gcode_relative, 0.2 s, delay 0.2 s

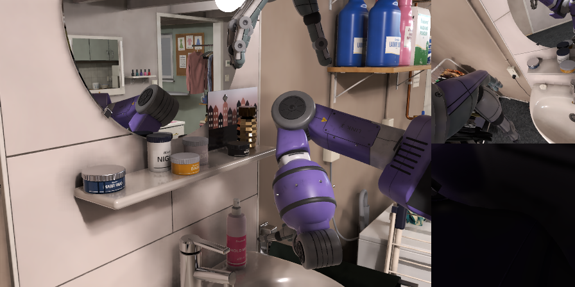R 315 -418 1028, 54 -76 -36, -81 -58 0, 74, tips 15 2 124, 21 91 126, 4 92 125, -12 92 122. L 418 -41 1436, 0 0 -100, -100 0 0, 96, tips 15 12 123, 21 -106 124, 4 -106 125, -13 -107 122. Camera 574 512 1436, -12 -97 -20, -99 13 -1

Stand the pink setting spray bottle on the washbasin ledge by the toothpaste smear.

T1 G91 G1 X0.0 Y0.0 Z0.0 A0.0 B0.0 C0.0 S74.4
